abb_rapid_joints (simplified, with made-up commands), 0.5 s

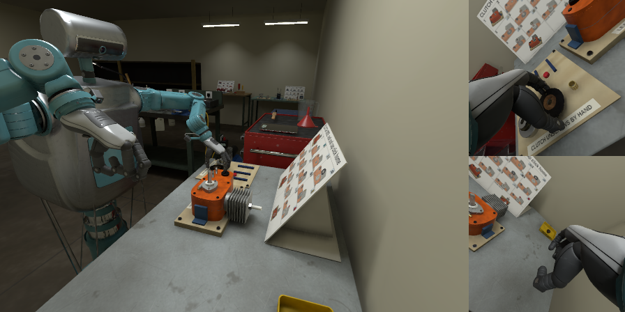R joints 98 69 -62 125 -106 90 -127, 475 -296 233, 0 0 -100, 100 -1 0, 27, tips 16 18 106, 16 76 108, 6 43 74. L joints 89 67 -98 133 37 -69 78, 454 249 24, 0 0 -100, -100 1 0, 73, tips 15 -3 125, 24 -91 126, 6 -91 126. Torso joints 251. Base. Camera 779 -577 430, -26 89 -37, 96 29 3
T_ROB_R: MoveAbsJ [98.1,69.3,-61.8,125.1,-105.8,90.5,-127.1], v10, fine, tool0;
T_ROB_R: g_MoveTo 27.1;
T_ROB_R: Set_thumb [15.8,17.7,106.3];
T_ROB_R: Set_index [16.1,76.2,107.8];
T_ROB_R: Set_middle [6.4,43.3,74.3];
T_ROB_L: MoveAbsJ [89.0,67.0,-98.5,133.4,37.2,-68.5,78.2], v10, fine, tool0;
T_ROB_L: g_MoveTo 73.0;
T_ROB_L: Set_thumb [14.7,-2.7,124.6];
T_ROB_L: Set_index [23.9,-90.7,125.6];
T_ROB_L: Set_middle [6.4,-90.8,125.6];
Set_torso [250.9];
Set_base [0.0,0.0,0.0];

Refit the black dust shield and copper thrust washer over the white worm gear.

T_ROB_R: g_MoveTo 26.6;
T_ROB_R: Set_thumb [16.0,18.0,106.9];
T_ROB_R: Set_index [16.1,75.8,107.7];
T_ROB_R: Set_middle [6.4,43.4,73.6];
T_ROB_L: MoveAbsJ [88.9,67.0,-98.5,133.4,37.0,-68.4,78.3], v10, fine, tool0;
T_ROB_L: g_MoveTo 64.1;
T_ROB_L: Set_thumb [14.7,-6.7,124.6];
T_ROB_L: Set_index [23.9,-86.7,125.6];
T_ROB_L: Set_middle [6.4,-85.8,125.6];
Set_base [0.1,0.0,0.0];
